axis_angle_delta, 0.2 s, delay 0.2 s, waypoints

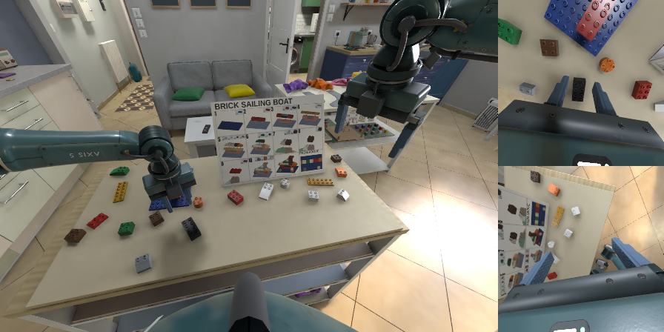R 451 -252 300, 13 -17 -98, -80 -60 0, 110. L 437 199 91, 4 3 -100, 52 -85 0, 45. Base. Head 0 40. Camera 114 0 504, 76 0 -64, 0 -100 0

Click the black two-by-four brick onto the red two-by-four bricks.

right position: 0.0 0.0 0.0; rotation: 0.85 0.35 0.39 0.9
left position: -3.9 -2.6 -2.5; rotation: -0.26 0.36 0.90 8.2
base: 0.0 0.0 0.0
head: -0.7 0.5
